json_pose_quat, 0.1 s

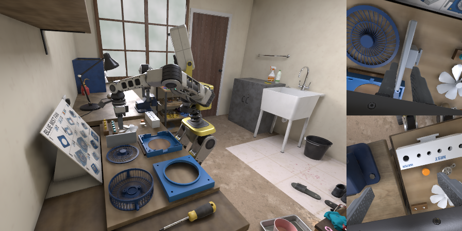R 274 -196 191, 0 0 -100, 1 100 0, 110. L 502 119 136, 0 0 -100, -1 -100 0, 24. Base. Camera 590 959 514, -40 -84 -36, -91 42 3
{"right": {"position": [0.274, -0.196, 0.191], "rotation": [0.001, -0.007, -1.000, 0.002], "gripper": 0.110}, "left": {"position": [0.502, 0.119, 0.136], "rotation": [0.001, -1.000, 0.007, -0.001], "gripper": 0.024}, "base": [0.000, 0.000, 0.000]}

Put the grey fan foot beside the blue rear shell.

{"left": {"position": [0.502, 0.119, 0.131]}}
